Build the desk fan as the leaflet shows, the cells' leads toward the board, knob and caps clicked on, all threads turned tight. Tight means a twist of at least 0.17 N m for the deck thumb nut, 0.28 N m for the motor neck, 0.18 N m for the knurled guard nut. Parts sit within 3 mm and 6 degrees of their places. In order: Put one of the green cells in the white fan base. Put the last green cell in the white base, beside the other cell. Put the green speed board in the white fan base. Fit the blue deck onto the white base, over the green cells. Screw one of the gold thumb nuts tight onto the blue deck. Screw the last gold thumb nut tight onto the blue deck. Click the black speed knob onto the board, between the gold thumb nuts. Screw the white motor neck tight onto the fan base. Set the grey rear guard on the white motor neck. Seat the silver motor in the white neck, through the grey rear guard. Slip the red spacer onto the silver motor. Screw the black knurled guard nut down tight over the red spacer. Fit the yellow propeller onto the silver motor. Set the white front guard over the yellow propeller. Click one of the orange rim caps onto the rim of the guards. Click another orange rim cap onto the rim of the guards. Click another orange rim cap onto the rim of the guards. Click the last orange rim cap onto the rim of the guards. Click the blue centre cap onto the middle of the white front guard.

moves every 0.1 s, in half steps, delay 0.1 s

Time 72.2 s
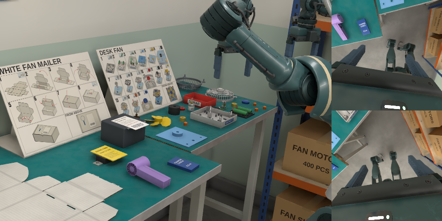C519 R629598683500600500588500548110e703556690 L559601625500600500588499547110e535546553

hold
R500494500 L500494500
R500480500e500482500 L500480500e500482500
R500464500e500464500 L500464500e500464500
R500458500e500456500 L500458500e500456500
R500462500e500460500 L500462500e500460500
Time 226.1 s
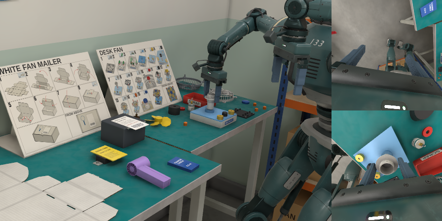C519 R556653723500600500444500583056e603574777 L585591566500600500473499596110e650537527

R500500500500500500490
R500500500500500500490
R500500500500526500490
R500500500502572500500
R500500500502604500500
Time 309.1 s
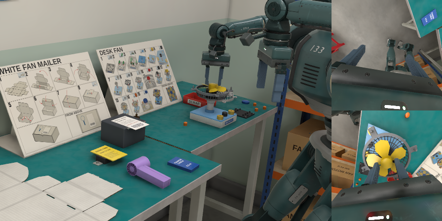C519 R556634724500600501400500504041e625570753 L569591547500600501488499599110e628537499

R515454566498500500509
R526474597
R530498614
R530522618e533490493
R530540614
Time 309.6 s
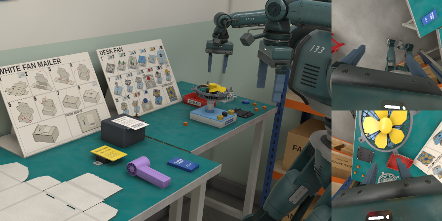C519 R562629747500600500400500504050e635564751 L569591547500600501488499599110e628537499

R529552610
R530558608
R530558606
R530558608502500498500
R530558608
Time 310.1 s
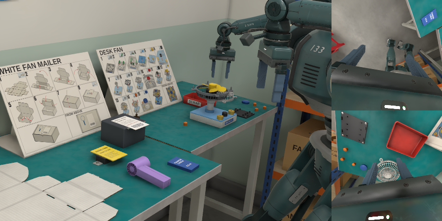C519 R569643777500600500400500504050e637565751 L569591547500600501488499599110e628537499

R527556603
R523552593
R515542575
R508530554
R503516530
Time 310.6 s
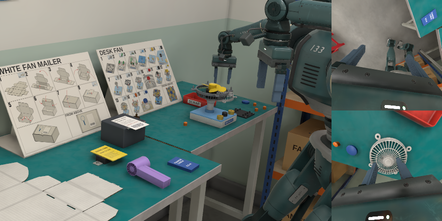C519 R576657803501600500400501504050e625574753 L569591547500600501488499599110e628537499

R501506512
R498502502
hold
hold
R498520498
R498536498
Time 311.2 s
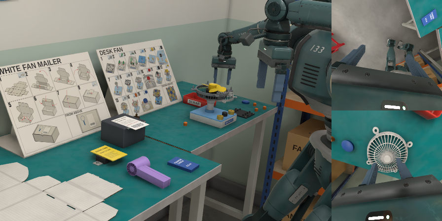C519 R576657804501600501400501504050e624575753 L569591547500600501488499599110e628537499

R498540498498502500500
R498534498
R500520500
hold
hold
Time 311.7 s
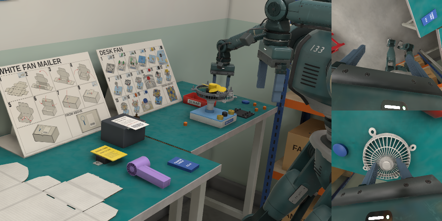C519 R575666804501600500400501505050e619578753 L569591547500600500488499599110e628537499

R500498500500500500460
R500500500500500500460
R500500500500500500460
R500500500500500500463
hold
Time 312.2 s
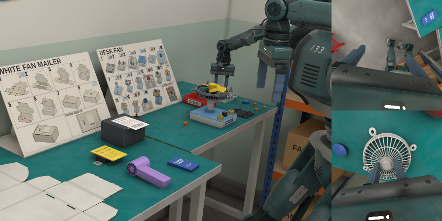C519 R575666804501600500400501505035e620578753 L569591547500600501488499599110e628537499

hold
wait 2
R500488500
R497472497500496500500
R489450480500486500500e533482499
R478434456500476500500e545478498
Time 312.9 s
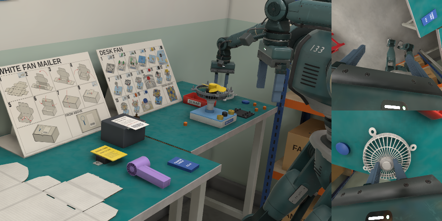C519 R575662803501600500400501502034e621576753 L569591547500600500488500599110e628537499

R465442428500478500500
R454462406500486500500
R455488399498490500500
R465504409498492500500
R477512433498494500500
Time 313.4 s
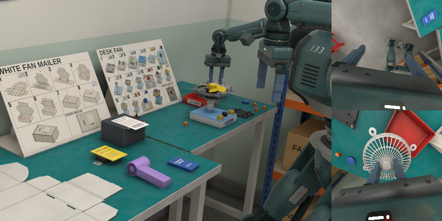C519 R565652781500600501401500486034e630571753 L569591547500600500488500599110e628537499

R486512454
R495508477
hold
R500500500
hold
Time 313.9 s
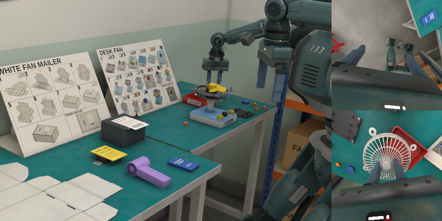C519 R563653773500600500401500485034e629570753 L569591547500600500488500599110e628537499

hold
B501504498
B504512494
B507520490
B509525487
B510529486
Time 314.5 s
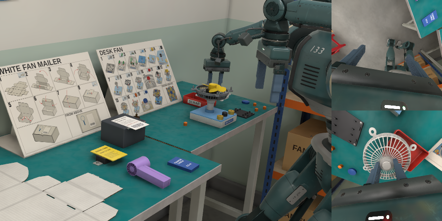C519 R564654769500600500401500486034e630570748 L567591544500600500490500599110e625537494

B511531485
B511529485
B509525487
B507520490
B504513493
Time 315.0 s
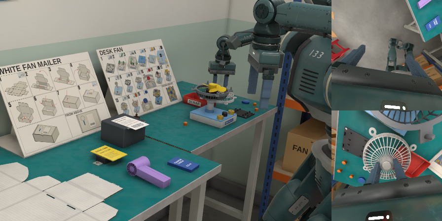C519 R568653757500600500400500492034e634570732 L559591532500600501495499600110e614537480

B502505497
hold
hold
hold
hold
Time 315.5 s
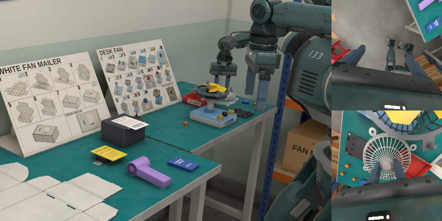C519 R569654755500600500400500493034e634570729 L557591530500600500497500600110e611537476

hold
hold
R522482505
R543460509
R564438510
